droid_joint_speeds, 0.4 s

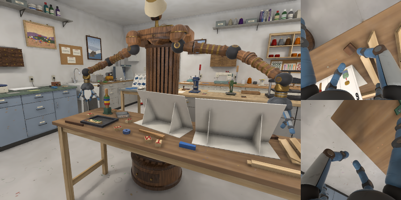R joints 107 76 -113 114 68 -76 12, 391 -607 907, 0 1 -100, 100 2 0, 25, tips 0 -22 179, 146 0 158, 0 22 179, -146 0 158. L joints 95 83 -120 55 103 -62 -115, 323 963 888, 0 0 -100, -30 95 0, 57, tips 0 38 179, 146 0 158, 0 -38 179, -145 0 158. Torso joints 450. Base. Camera 1493 707 1236, -87 -46 -20, -47 88 0

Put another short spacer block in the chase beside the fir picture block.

[0.00, 0.00, 0.00, 0.00, 0.00, 0.00, 0.00, 0.87, 0.000, 0.000, 0.000, 0.000, 0.000, 0.000, 0.000, 0.000, 0.000, 0.000, 0.000, 0.000, 0.00, -0.02, 0.00, -0.01, -0.02, 0.01, 0.00, 0.71, 0.000, 0.000, 0.000, 0.000, 0.000, 0.000, 0.000, 0.000, 0.000, 0.000, 0.000, 0.000, -0.001, 0.000, 0.000, 0.000]
